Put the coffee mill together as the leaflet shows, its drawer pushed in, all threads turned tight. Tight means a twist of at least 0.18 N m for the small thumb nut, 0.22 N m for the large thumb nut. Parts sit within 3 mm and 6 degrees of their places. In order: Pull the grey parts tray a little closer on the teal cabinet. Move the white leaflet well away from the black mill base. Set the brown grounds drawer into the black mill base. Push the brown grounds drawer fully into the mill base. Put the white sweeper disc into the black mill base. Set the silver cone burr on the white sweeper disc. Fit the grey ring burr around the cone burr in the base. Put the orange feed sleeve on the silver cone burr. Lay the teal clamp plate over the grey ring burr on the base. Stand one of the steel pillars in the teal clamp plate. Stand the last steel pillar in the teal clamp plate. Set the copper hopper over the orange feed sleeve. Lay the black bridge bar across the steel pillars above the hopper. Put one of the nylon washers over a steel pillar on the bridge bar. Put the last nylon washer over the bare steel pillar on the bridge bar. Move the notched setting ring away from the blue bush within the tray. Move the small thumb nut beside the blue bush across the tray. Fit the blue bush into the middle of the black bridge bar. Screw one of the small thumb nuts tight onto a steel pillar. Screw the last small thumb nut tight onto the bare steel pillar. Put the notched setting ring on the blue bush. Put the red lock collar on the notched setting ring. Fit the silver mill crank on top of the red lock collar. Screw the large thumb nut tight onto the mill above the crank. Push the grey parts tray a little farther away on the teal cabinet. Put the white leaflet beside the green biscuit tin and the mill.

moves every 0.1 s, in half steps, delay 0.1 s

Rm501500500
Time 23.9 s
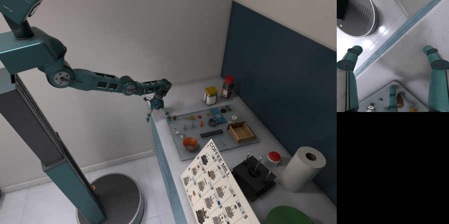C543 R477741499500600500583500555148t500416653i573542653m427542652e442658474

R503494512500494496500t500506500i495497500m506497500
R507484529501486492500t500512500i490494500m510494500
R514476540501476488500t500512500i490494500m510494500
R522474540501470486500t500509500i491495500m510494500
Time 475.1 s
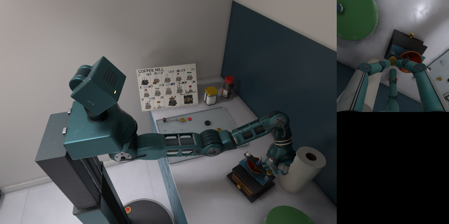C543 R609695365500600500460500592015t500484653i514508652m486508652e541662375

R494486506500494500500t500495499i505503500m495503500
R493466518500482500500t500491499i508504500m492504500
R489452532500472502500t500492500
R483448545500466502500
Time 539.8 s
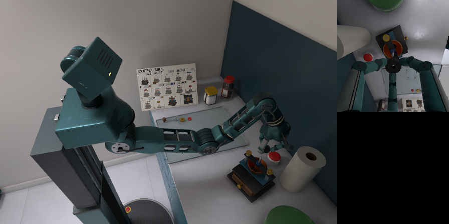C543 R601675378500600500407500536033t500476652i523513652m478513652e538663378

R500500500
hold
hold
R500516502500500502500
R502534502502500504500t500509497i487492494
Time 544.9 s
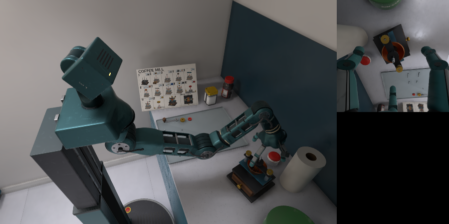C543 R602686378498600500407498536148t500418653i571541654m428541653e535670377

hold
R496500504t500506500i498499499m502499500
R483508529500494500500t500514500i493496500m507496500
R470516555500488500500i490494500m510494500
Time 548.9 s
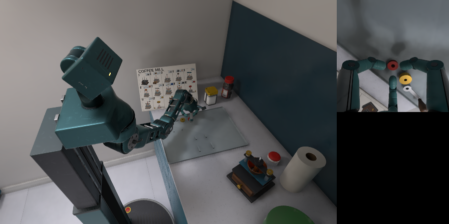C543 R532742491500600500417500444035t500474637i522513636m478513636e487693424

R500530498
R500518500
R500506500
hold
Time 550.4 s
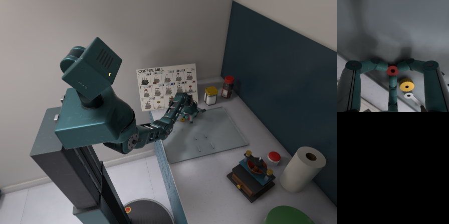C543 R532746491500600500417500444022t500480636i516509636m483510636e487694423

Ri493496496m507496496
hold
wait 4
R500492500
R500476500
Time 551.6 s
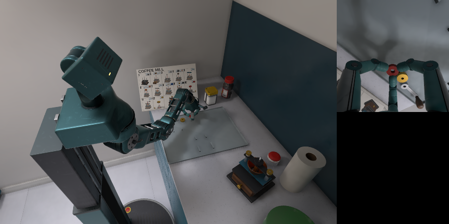C543 R534735487500600500415501447021t500480635i516509635m483510635e488694423

R549446420500520502500
R551452416498520502500
R553456414498520500500
R553456416498520500500
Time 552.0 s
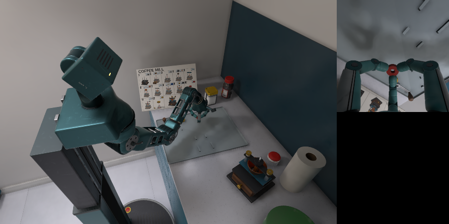C543 R545724470500600501408500460021t500480635i516509635m483510635e493697417

R553458414498520500500
R553458414498520500500
R553460414498520500500
R553460414498520500500
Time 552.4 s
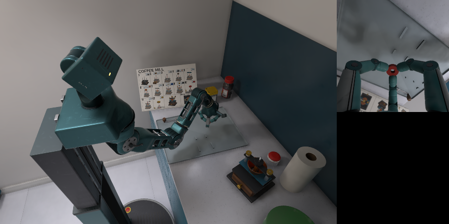C543 R556715451500600500403500475021t500480635i516509635m483510635e500697411

R553462412500520500500
R553462414500520500500
R553462414498520500500i494495496m506495496
R553462414498520500500i494495496m506495496
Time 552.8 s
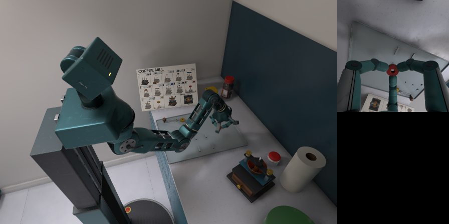C543 R568706433500600501401500490021t500480635i516509635m483510635e509694404

R553462414500520500500i494495496m506495496
R553462414500520500500i494495496m506495496
R553462414498522500500i494495496m506495496
R553462414498522500500i494495496m506495496
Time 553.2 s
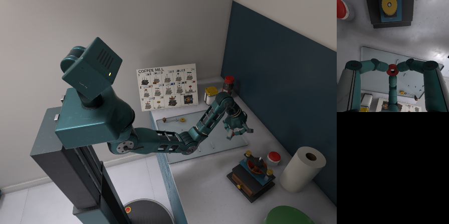C543 R580698413500600500400500505021t500480635i516509635m483510635e519688396

R553462414500520500500i494495496m506495496
R553462412500520500500i494495496m506495496
R553464412500520500500i494495496m506495496
R553466412498522498500i494495496m506495496
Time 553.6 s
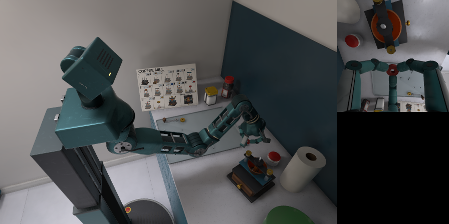C543 R591690394499600500402499521021t500480635i516509635m483510635e528680387

R547472422498520498500i494495496m506495496
R538480441500518498500i494495496m506494496
R525488461500512500500i494495496m506494496
R511496482i494495496m506494496
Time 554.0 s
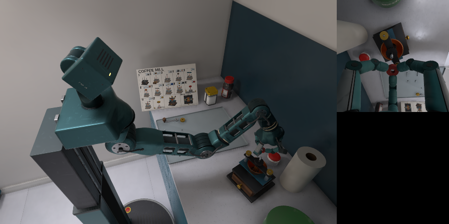C543 R601684379500600500406500535021t500480635i516509635m483510635e535671378

R502498496500502498500t500504499i494495496m506494496
Ri494495496m506494496
R500500502i494494495m506494495
Rt500504498i494494496m506494496
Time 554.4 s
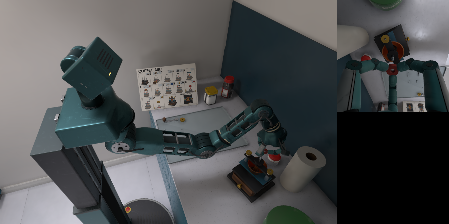C543 R601684378500600500407500536021t500480636i516509635m483510635e536669377

Ri494494496m506494496
Ri494494496m506494496
Ri494494495m506494495
R498510500i494494495m506494495
R498528500498500500500i494494495m506494495
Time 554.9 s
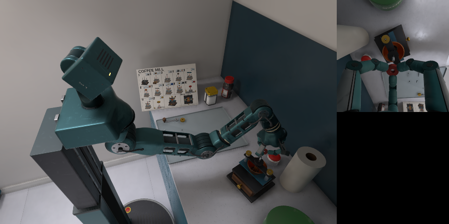C543 R602684378500600500407500536021t500480636i516509635m484510635e536669377

R498538502i494494496m505494496
R498538502t500504497i494494496m505494496
R500530500i494494496m505494496
R500524500i494494496m505494496
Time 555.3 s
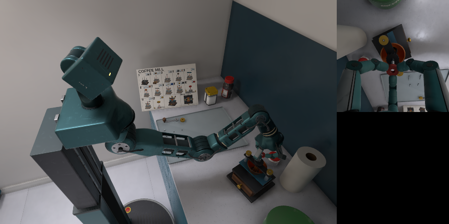C543 R601692378500600499407500536021t500480635i516509635m483510635e533674377

R500524498i494494496m505494496
R500530500i494494496m505494496
R500532500i494494495m505494496
R500530500t500504498i494494495m505494496
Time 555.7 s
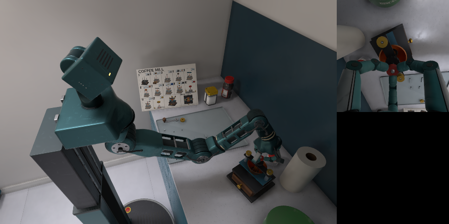C543 R601698378500600499407500536021t500481635i516509635m483510635e532678377

R500522500i494494495m505494496
Ri495494496m505494496
Ri494494496m505494496
Ri495494496m505494496
Ri495494496m505494496
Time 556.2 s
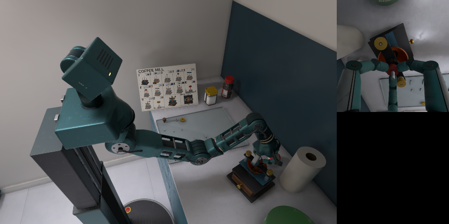C543 R601701378500600499407500536021t500481635i516509635m483510635e530680377

Rt500502499i497497498m503497498
Rt500499500i499500500m501500500
Ri501500500m499500500
Rt500498500i501501500m499501500
Rt500498500i502501500m498501500
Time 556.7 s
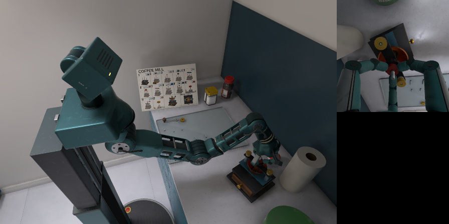C543 R601701378500600499407500536024t500479636i517510636m482510636e530680377

Rt500497500i502501500m498501500
Rt500497500i503502500m497502500
Ri503502500
Rt500498500i503502500m498501500
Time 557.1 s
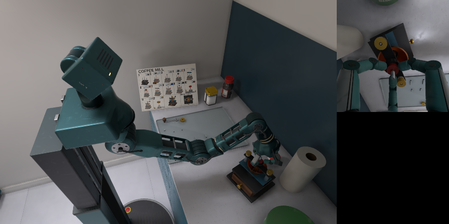C543 R601701378500600499407500536030t500476636i520511636m480512636e530680377

Rt500499501m498501501
Rt500499501
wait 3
R500482500
R500452500
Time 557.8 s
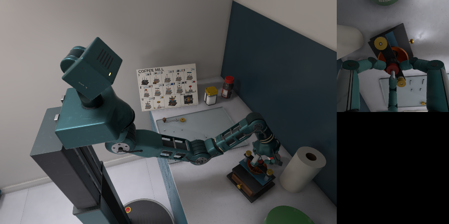C543 R601701378500600499407500536035t500474636i522513636m478513637e530680377

R500432500
R498432500
R498450500
R500478500
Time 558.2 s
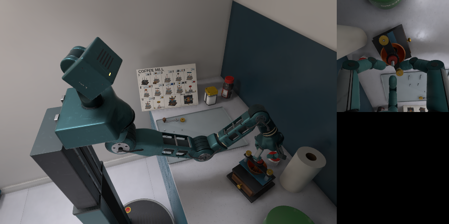C543 R601689378500600499407501536035t500474636i522513636m478513637e534673377

hold
hold
hold
Ri501500500
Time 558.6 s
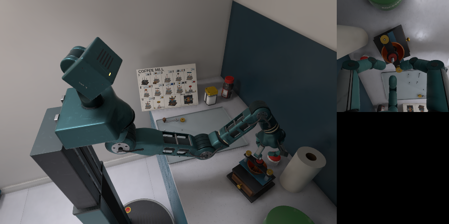C543 R601686378500600499407500536035t500474636i522513636m478513637e535671378

Rt500493506i506504506m494504506
Rt500478514i521512516m478512515
Rt500456517i534520517m465520517
Rt500453510i540523510m460523510
hold
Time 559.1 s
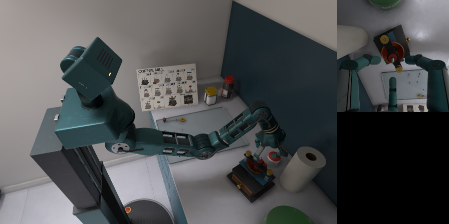C543 R601686378500600499407500536078t500452651i541523651m459524651e535671378

Rt500482498i519511498m482511498
hold
hold
hold
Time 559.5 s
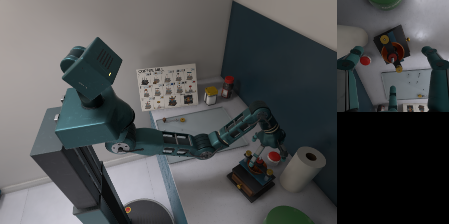C543 R601686378500600499407500536148t500417653i571541653m429541653e535671378

hold
R485490529502496498500t500506500i497499500m502499500
R468482557504492496500t500512500i493496500m507496500
R453484578506490494500t500512500i490494500m510494500
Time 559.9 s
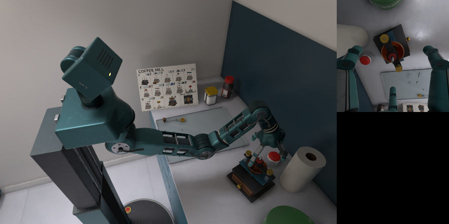C543 R600685380501600500406501535148t500417653i572542652m428542653e534672379

R445492588506488494500t500509500i490494500m509495500
R439502590506488496500t500506500i490494500m509495500
R437510586508488496500t500505500i490494500m509495500
R437518584508488496500t500504500i490494500m509495500
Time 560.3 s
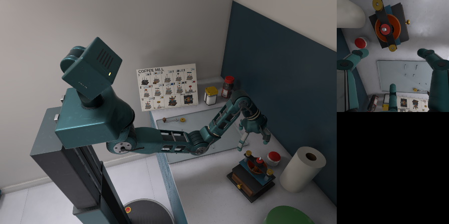C543 R589684398506600504404504527122t500431653i560535653m439535653e529678388

R437522582508488498500t500505500i490494500m509495500
R435524582508486498500t500507500i490494500m509495500
R435526580508486496500t500508500i490494500m509495500
R435530578508488496500t500508500i490494500m509495500
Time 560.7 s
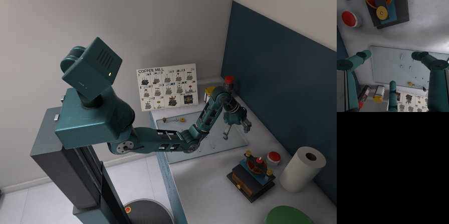C543 R575688417509599511402506518100t500437653i548528653m450529653e520687398

R435532578508488498500t500508500i490494500m510494500
R435532578506488498500t500508500i490494500m510494500
R435532578506488498500t500508500i489494500m510494500
R435534578508488496500t500510500i489494500m511494500
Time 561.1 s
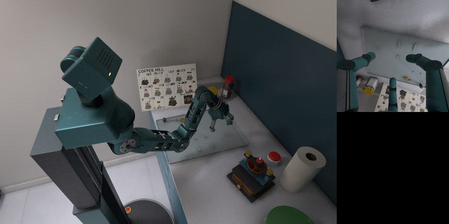C543 R560695435510598517401509509076t500447653i536521653m461522653e508695405

R435534578508488496500t500512500i489494500m511494500
R435534576508488498500t500512500i495497500m511493500
R435534576508488498500t500513500i495497500m506497500
R435536576508488496500t500513499m505497499
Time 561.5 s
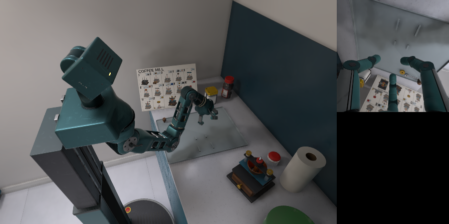C543 R546702452511597523401512501049t500461653i525514653m473515653e495701409

R435536576508488496500t500503499i496497499m504497499
R435536576508488496500t500505498i491495497m509495497
R435536576508488496500t500504500i499500500m501500500
R437538576508488496500t500504500i497498499m503498499
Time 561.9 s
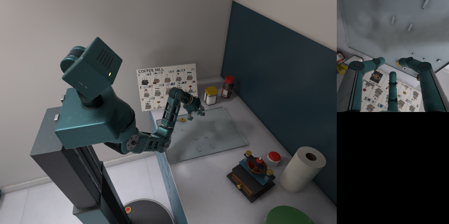C543 R532710469512595529401515493034t500470652i520511652m480512652e484705412

R437540576508488498500t500499501i504502501m497502501
R437544574508488498500t500500501i501501500m499501500
R440546568508490496500t500502500i503502501m497502501
R454544554506492498500
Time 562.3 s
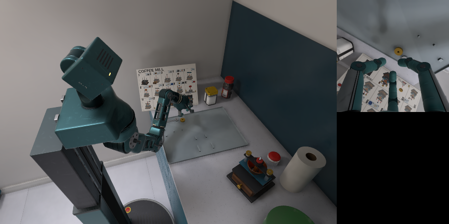C543 R518719486512593535403518485032t500473652i520511652m480511652e475707413

R469538535504494498500
R485524519504496500500
R496508506502498500500
hold
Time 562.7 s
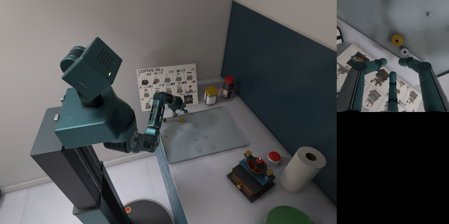C543 R510727495512592538404520481033t500475652i521512652m478512652e470708413

R500500498
hold
hold
hold
R502516502
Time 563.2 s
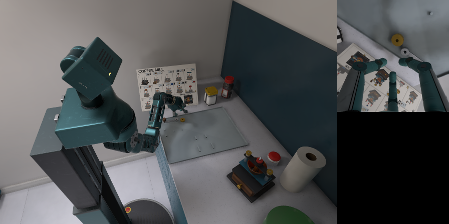C543 R510727495512592539404520481033t500475652i521512652m478512652e470708413

R502534502
R502538500502500500500
R500534500
R500528500
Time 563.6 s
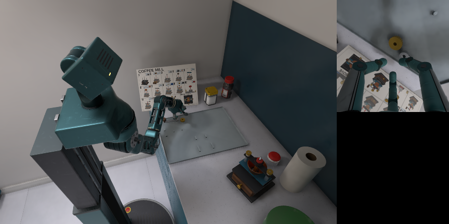C543 R511734495512591539404520481033t500475652i521512652m478512653e470710411

R500522500
R500512500
hold
R498504498
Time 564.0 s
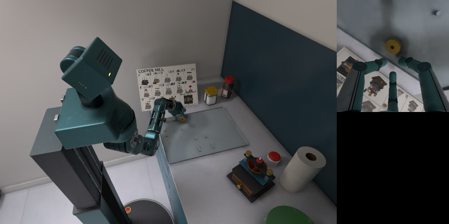C543 R511737495512591539404521481032t500475652i520512652m478512653e469711410

R494504494i502501501
R490502488i503502501
R485502485i504502502
R485502483i505503502
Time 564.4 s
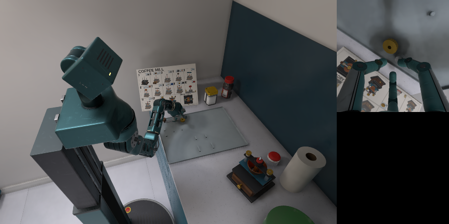C543 R509737493512591539404521481031t500475652i519511651m478512653e469712408

R485502483
R485502485i506503502
R490502488i504502501
R494498494i499500500
